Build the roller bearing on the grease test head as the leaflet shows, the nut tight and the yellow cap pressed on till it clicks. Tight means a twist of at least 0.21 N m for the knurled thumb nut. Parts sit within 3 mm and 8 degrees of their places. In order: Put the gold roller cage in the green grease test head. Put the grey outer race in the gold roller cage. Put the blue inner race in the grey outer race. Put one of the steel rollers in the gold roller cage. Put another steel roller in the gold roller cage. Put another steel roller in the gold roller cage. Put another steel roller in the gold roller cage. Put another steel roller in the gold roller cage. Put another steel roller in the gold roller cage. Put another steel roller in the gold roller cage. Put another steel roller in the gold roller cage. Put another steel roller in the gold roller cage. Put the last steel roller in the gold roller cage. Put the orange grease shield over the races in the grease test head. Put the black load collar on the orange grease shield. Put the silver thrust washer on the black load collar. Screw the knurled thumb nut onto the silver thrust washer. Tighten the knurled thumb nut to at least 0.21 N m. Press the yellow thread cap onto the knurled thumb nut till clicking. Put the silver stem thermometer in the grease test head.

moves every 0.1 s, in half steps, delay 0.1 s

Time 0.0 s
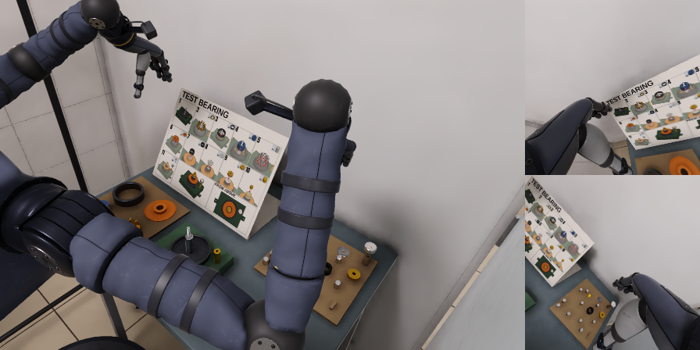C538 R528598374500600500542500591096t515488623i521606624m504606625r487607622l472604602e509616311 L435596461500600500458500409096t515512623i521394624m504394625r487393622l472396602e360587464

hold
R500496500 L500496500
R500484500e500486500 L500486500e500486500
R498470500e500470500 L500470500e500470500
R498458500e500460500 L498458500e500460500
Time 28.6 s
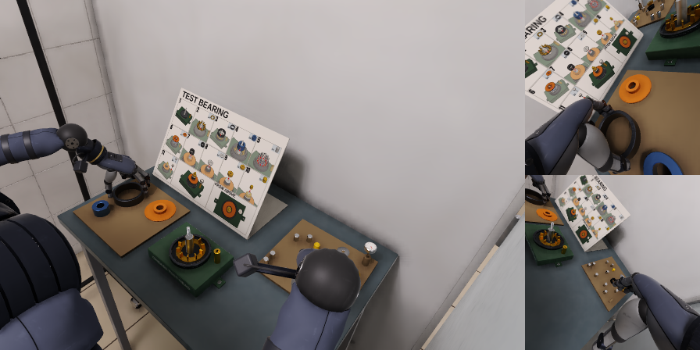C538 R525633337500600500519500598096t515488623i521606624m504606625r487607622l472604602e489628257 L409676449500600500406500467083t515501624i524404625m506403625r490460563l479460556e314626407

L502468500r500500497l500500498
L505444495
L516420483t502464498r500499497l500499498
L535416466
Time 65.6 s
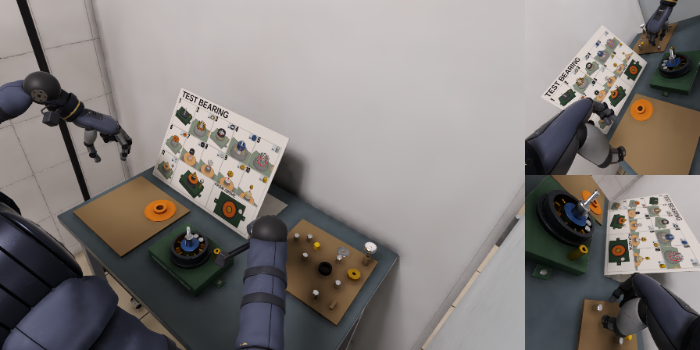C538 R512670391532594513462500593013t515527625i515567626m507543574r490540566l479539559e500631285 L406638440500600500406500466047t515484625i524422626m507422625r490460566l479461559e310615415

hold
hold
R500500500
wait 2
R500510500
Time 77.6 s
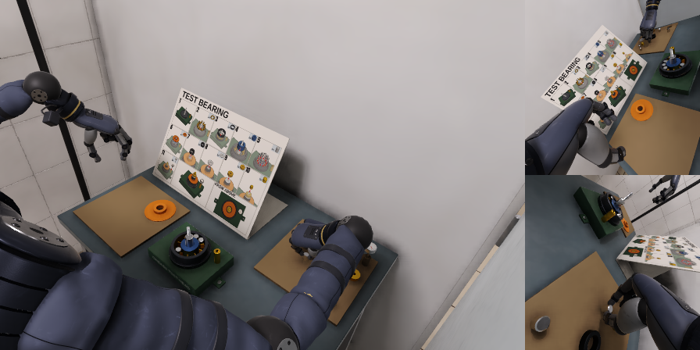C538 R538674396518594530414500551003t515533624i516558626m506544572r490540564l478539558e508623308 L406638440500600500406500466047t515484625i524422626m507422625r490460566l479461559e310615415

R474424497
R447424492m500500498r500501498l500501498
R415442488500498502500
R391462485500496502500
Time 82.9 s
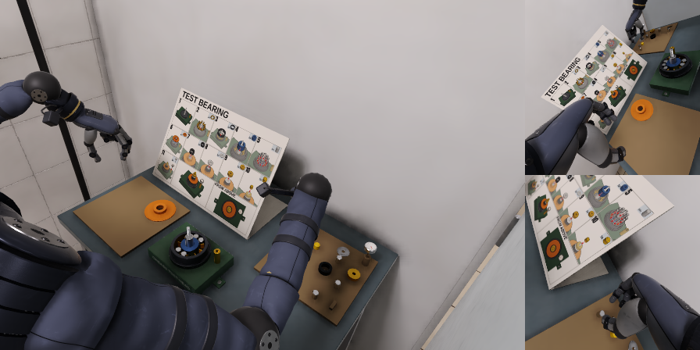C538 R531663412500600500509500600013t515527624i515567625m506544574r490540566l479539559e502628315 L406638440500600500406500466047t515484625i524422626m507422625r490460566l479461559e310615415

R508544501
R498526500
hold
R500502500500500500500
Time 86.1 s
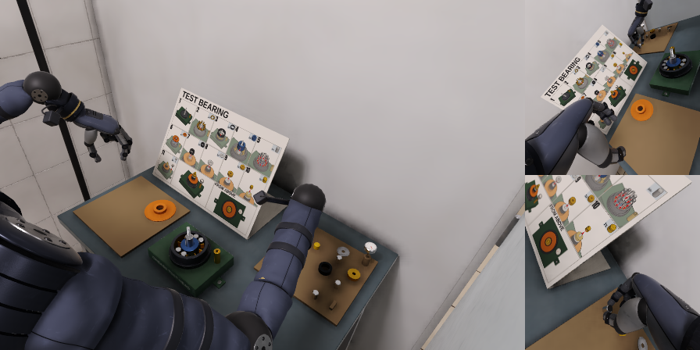C538 R528667411500600500513500599003t515533624i516558625m506544570r490540562l479540556e499632313 L406638440500600500406500466047t515484625i524422626m507422625r490460566l479461559e310615415

R381480461e469532458
R379482463500496502500
R379482463500494502500
R381482461
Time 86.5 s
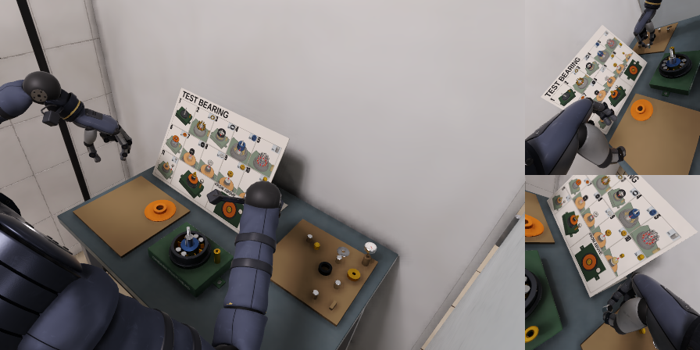C538 R503662402500600500511500599003t515533624i516558625m506544569r490540561l478540555e493638303 L406638440500600500406500466047t515484625i524422626m507422625r490460566l479461559e310615415

R387482464500496502500
R396484468
R421496475
R458516488498498500500
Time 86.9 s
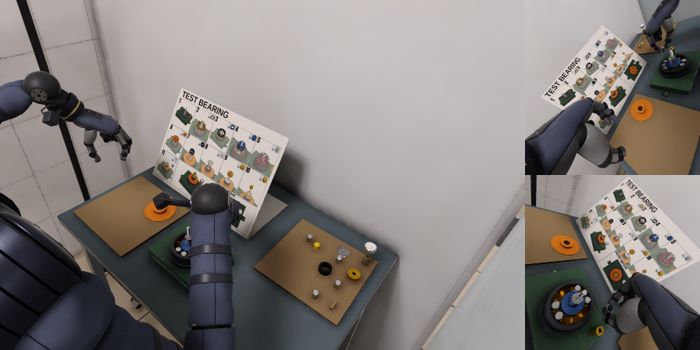C538 R478658394500600501508499600003t515533624i516558625m506544569r490540561l478540555e486643298 L406638440500600500406500466047t515484625i524422626m507422625r490460566l479461559e310615415

R484522497
hold
R500502498500500502500
hold
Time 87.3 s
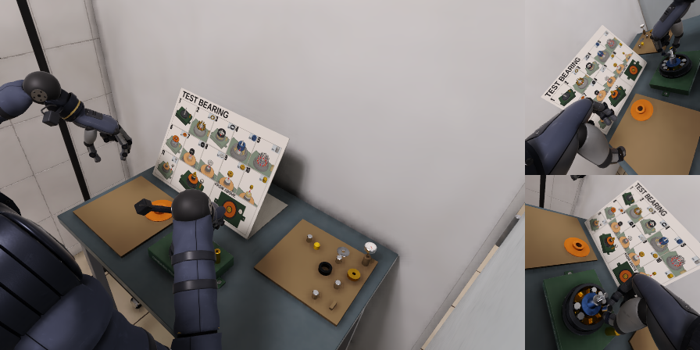C538 R472661393500600500507500600003t515533624i516558625m506544569r490540561l478540555e483644297 L406638440500600500406500466047t515484625i524422626m507422625r490460566l479461559e310615415

R500500500
hold
hold
hold
R500506500
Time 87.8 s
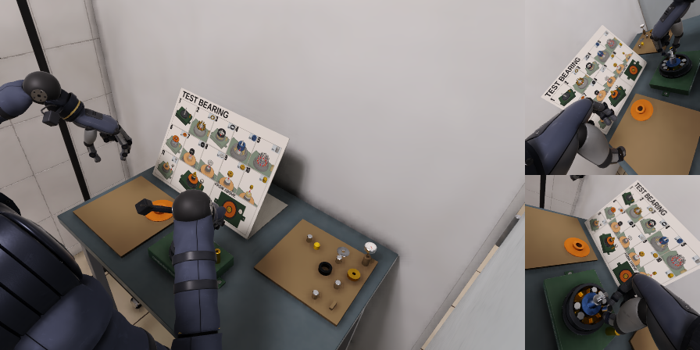C538 R472661393500600500507500600003t515533624i516558625m506544569r490540561l478540555e483644296 L406638440500600500406500466047t515484625i524422626m507422625r490460566l479461559e310615415

R502514502
R500518502
R500516500
R500510498
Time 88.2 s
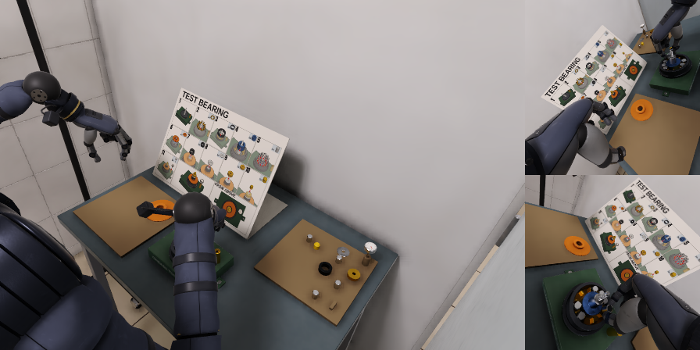C538 R472663393500600500507500600003t515533624i516558625m506544569r490540561l478540555e483645296 L406638440500600500406500466047t515484625i524422626m507422625r490460566l479461559e310615415

hold
Rt502505499i500496499r500501499
hold
Rt501504499i500497499
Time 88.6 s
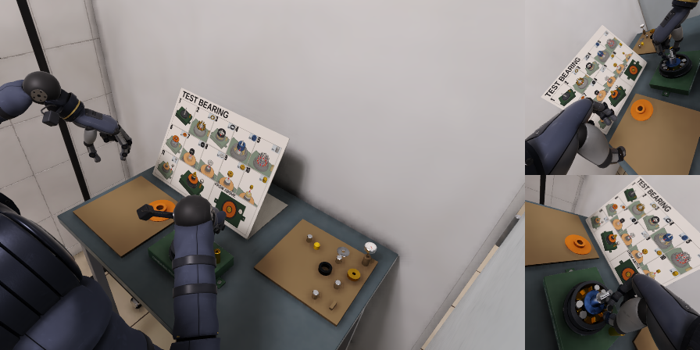C538 R472664393500600500507500600003t515533624i516558626m506544569r490540561l478540555e482645295 L406638440500600500406500466047t515484625i524422626m507422625r490460566l479461559e310615415

Rt500501500i500499500
R500498502t499499500i500501500r500499501
Rt500497500i500502500
R500494500t500496500i500503500
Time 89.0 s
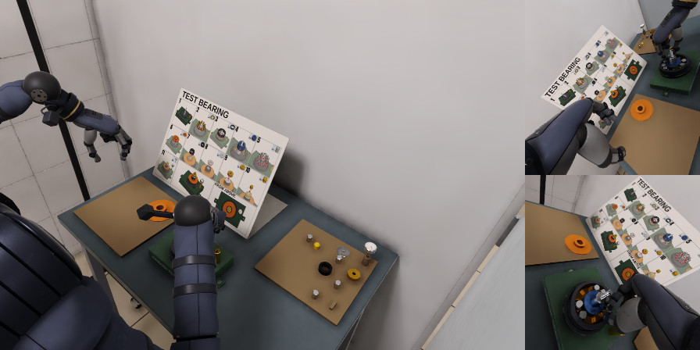C538 R472664393500600500507500600004t515533625i516559626m506544569r490541561l478540555e482645295 L406638440500600500406500466047t515484625i524422626m507422625r490460566l479461559e310615415

R502478498t500495500i500504500
R510462500i500506500m500500502r500500502l500500502
R544468502499500494500l500499503
R583484502498502489500i499503500m500500502r500500502
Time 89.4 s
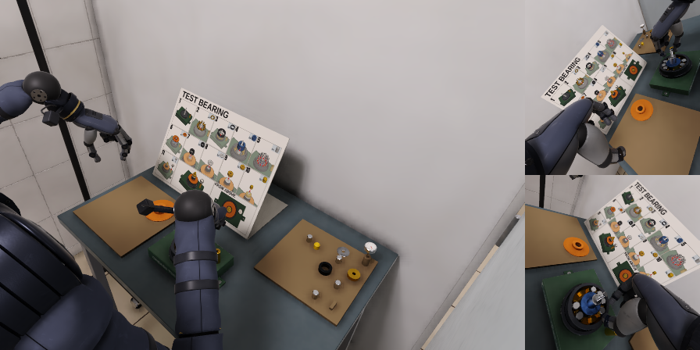C538 R473660393500600500507500600010t515528625i516563626m506544569r490540562l478540556e484644297 L406638440500600500406500466047t515484625i524422626m507422625r490460566l479461559e310615415

R609496503498502487500m500500502r500500502l501499502
R620502502498502487500m500500502r500500502
R622506503499502485500m500500502r500500502
R621506505501502486500m500500502l500500501
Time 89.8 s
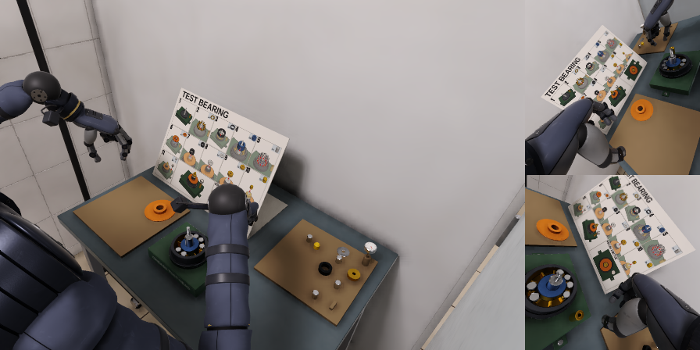C538 R496658393509600498509501600013t515527625i515566626m506544572r490540565l479539559e493638296 L406638440500600500406500466047t515484625i524422626m507422625r490460566l479461559e310615415

R622506503501504486500
R622504503499504484500
R622506503499502484500m500500501
R622506503499502485500e519480516
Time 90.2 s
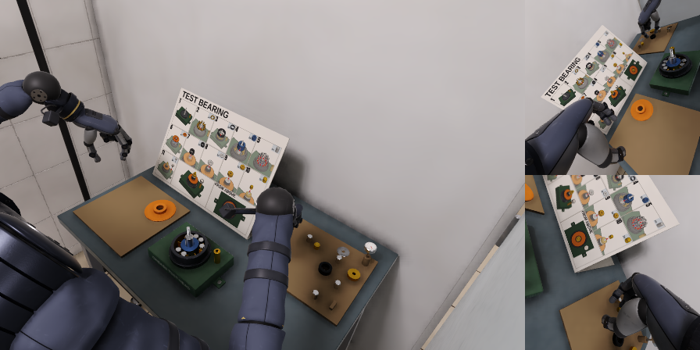C538 R523659394520598497511501599013t515527625i515566626m507544574r490540566l479539560e501632296 L406638440500600500406500466047t515484625i524422626m507422625r490460566l479461559e310615415

R620506502499504485500
R613510503499504485500
R593526501498502487500
R563544502500500490500
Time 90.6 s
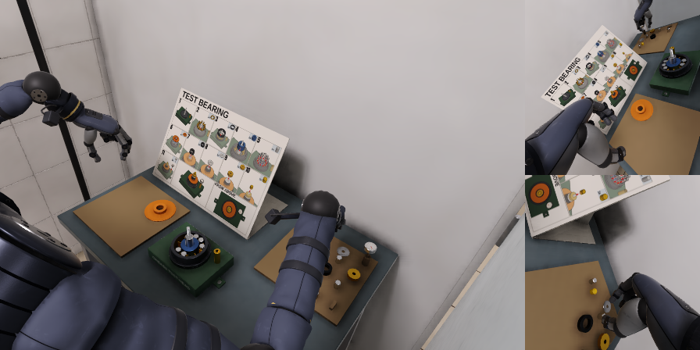C538 R551661395530595495513501599013t515527625i515566626m507543574r490540566l479539560e505627301 L406638440500600500406500466047t515484625i524422626m507422625r490460566l479461559e310615415

R530548502
R506540501
R498524502
hold
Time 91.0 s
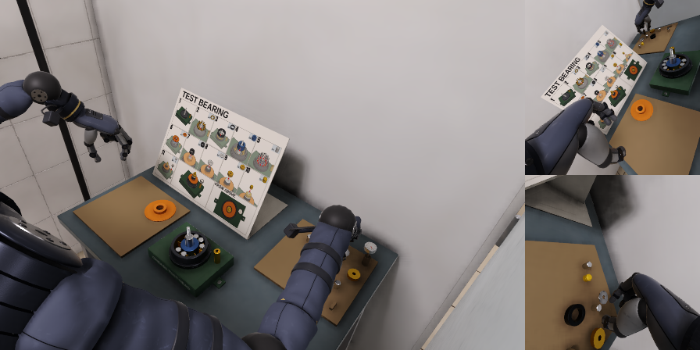C538 R560670395534594495514500599013t515527625i515566626m507543574r490540566l479539560e505627304 L406638440500600500406500466047t515484625i524422626m507422625r490460566l479461559e310615415

R498502500
hold
hold
hold
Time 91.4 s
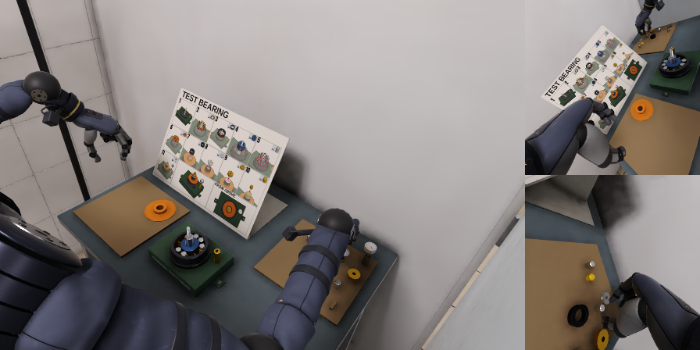C538 R560671395534594495513500599013t515527625i515566626m507543574r490540566l479539560e505627304 L406638440500600500406500466047t515484625i524422626m507422625r490460566l479461559e310615415

R498510500
R498522500
R498526500
R500522500
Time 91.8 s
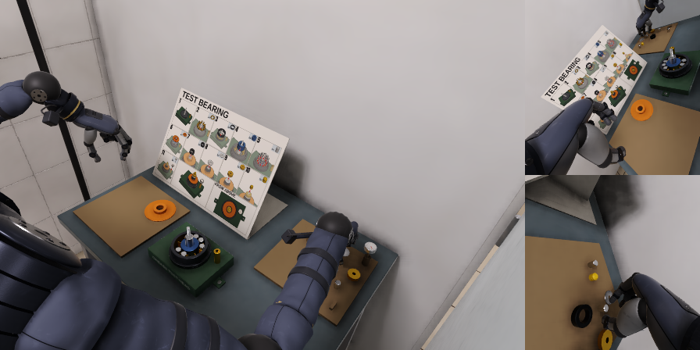C538 R559674395534594495513500599013t515527625i515566626m507543574r490540566l479539560e504628304 L406638440500600500406500466047t515484625i524422626m507422625r490460566l479461559e310615415

R500512500
hold
hold
Rt500505500i500495500
Rt500506500i500494500
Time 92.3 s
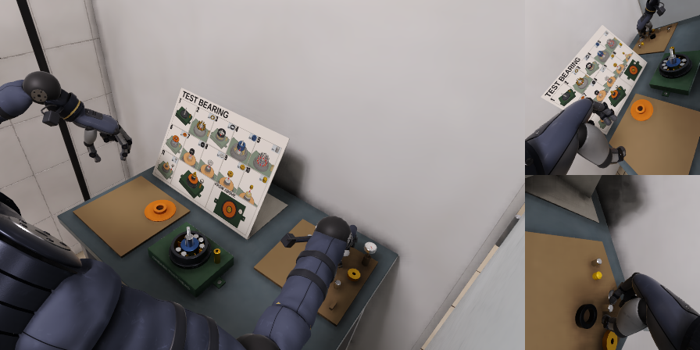C538 R559677395534594495513500599013t515527625i515566626m507543574r490540566l479539560e503629304 L406638440500600500406500466047t515484625i524422626m507422625r490460566l479461559e310615415

R500500500i501493500
Rt500505500i501493500
Rt500505500i501493500
Rt500501499i500497499
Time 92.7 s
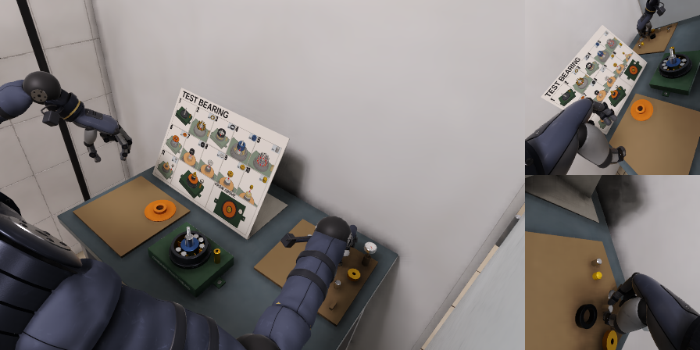C538 R559677395534594495513500599003t515533625i516560626m507544574r490540566l479539560e503629304 L406638440500600500406500466047t515484625i524422626m507422625r490460566l479461559e310615415

Rt501505498i501494497m500500499r500500499l500500499
Rm500500497r500500497l500500497
Rt501507498i501494498
R500498500t500506499i501494499m500500497r500500497
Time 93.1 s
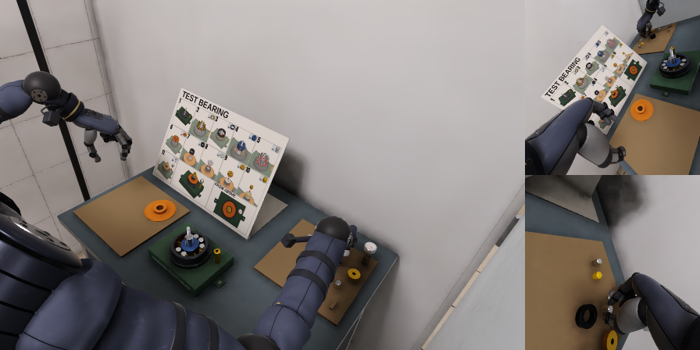C538 R559677395534594495513500599003t515533624i516558625m507544573r490540564l478539558e503629304 L406638440500600500406500466047t515484625i524422626m507422625r490460566l479461559e310615415

R500494500m500500497r500501498l501501498
R498476500
R490458500
R460444498
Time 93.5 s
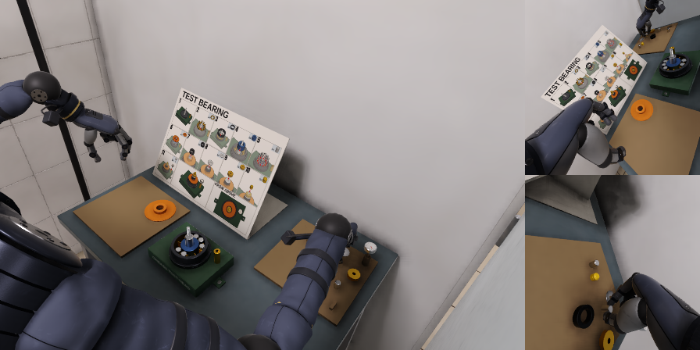C538 R559673395534594495513500599003t515533625i516558626m507544569r490541562l479540556e504628304 L406638440500600500406500466047t515484625i524422626m507422625r490460566l479461559e310615415

R425440498
R396450499500498500500
R380460498
R374466498500498502500
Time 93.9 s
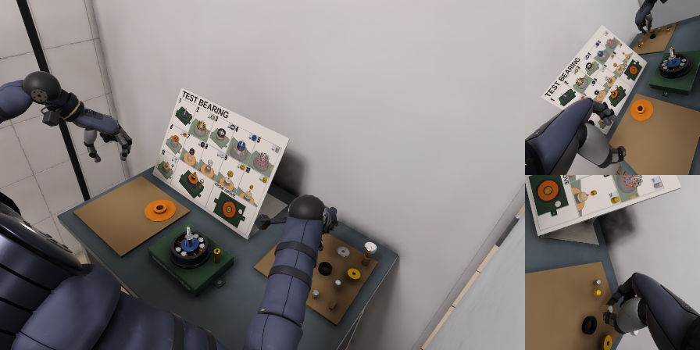C538 R541661395534594496512500599003t515533625i516558626m507544569r490541562l479540556e503629298 L406638440500600500406500466047t515484625i524422626m507422625r490460566l479461559e310615415

R374466498500498502500
R374466498498498502500
R374466498498498500500
R372466498500496500500
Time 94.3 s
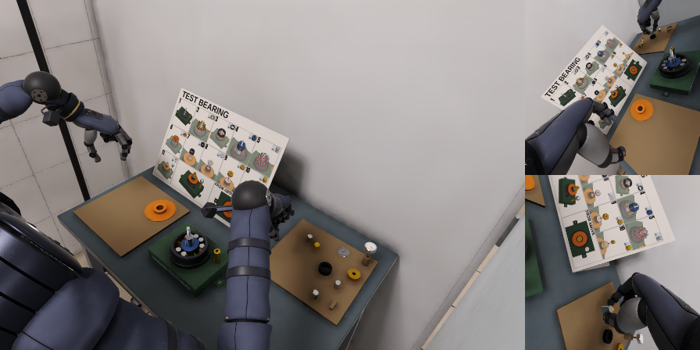C538 R513654394534594496511500599003t515533625i516558626m507544569r490541562l479540556e498634297 L406638440500600500406500466047t515484625i524422626m507422625r490460566l479461559e310615415

R372466498
R374466498498498502500
R374466500498498502500
R374466500t502506498m500500499r499500499l500500499
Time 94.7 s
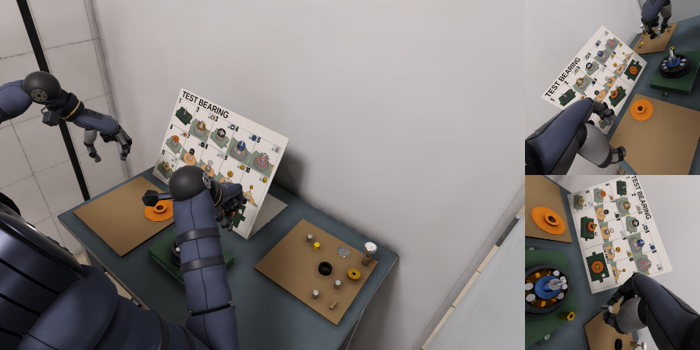C538 R485646394534594497509500600003t515533625i516558626m507544569r490541562l479540556e490640304 L406638440500600500406500466047t515484625i524422626m507422625r490460566l479461559e310615415

R378470499500498500500
R394502498
R419538499498498502500
R455566500
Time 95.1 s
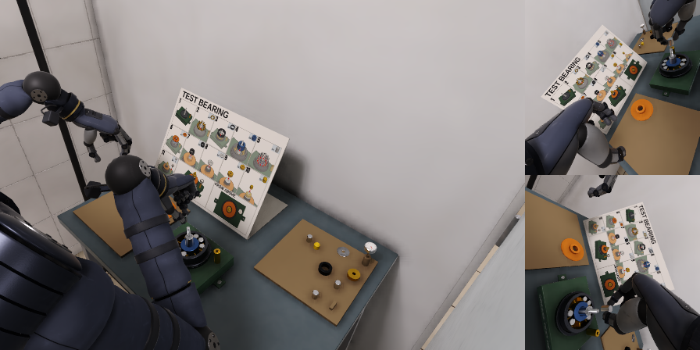C538 R460644394535594498508500600002t516533624i516558626m507544568r490541561l479540555e479644316 L406638440500600500406500466047t515484625i524422626m507422625r490460566l479461559e310615415

R486578499
R500568498
R502546498
R500524500
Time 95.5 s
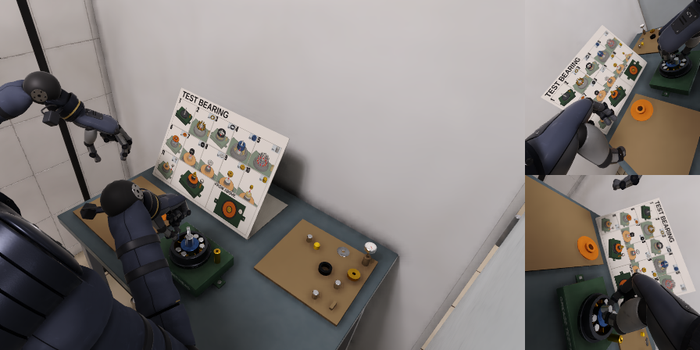C538 R457659393534594497508501600002t516533624i516558626m507544568r490541561l479540555e475647309 L406638440500600500406500466047t515484625i524422626m507422625r490460566l479461559e310615415

hold
R500500500
hold
hold
R500504502
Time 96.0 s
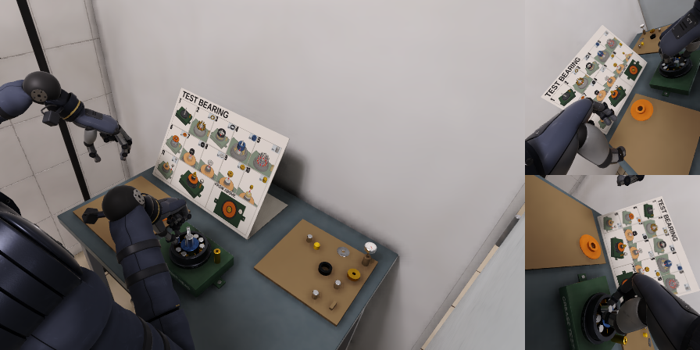C538 R457661393534594497507501600002t516533624i516558626m507544568r490541561l479540555e475647307 L406638440500600500406500466047t515484625i524422626m507422625r490460566l479461559e310615415

R499510504
R499512504t500506499
R500512502
R500512500
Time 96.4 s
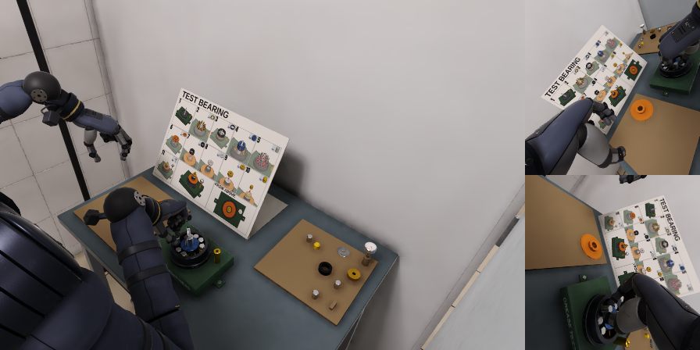C538 R457663394534594497507501600003t516533625i516558626m507544568r490541561l479540555e475648307 L406638440500600500406500466047t515484625i524422626m507422625r490460566l479461559e310615415

R500510498
R500506498
hold
hold
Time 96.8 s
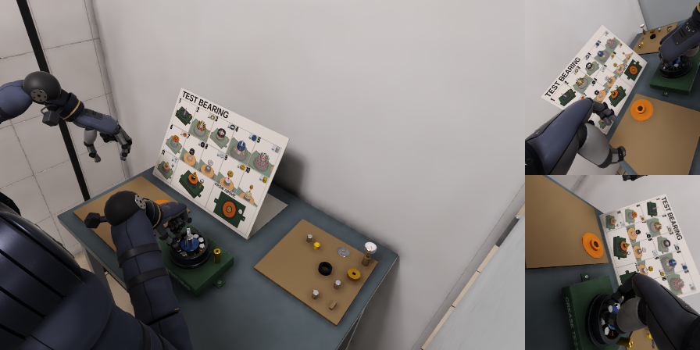C538 R457664394534594497507500600002t515533625i516558626m507544568r490541561l479540555e475648306 L406638440500600500406500466047t515484625i524422626m507422625r490460566l479461559e310615415

Rt500503499i500497499
R500498500t501500500i500499500
Rt500498500i500502500
R500492500t500497500i500503500
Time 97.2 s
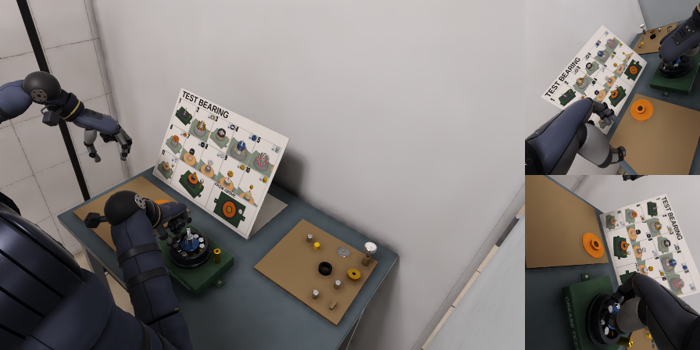C538 R457664394534594497507501600004t515533625i516559626m507544568r490541561l479540555e475648306 L406638440500600500406500466047t515484625i524422626m507422625r490460566l479461559e310615415

R500476500t500496500i500504500
R502456500t500494500i499508500m500500502r500500501l500500501
R512434502t500496500i499506500m500499503r500500502l500500502
R527420507m500499503r500499503
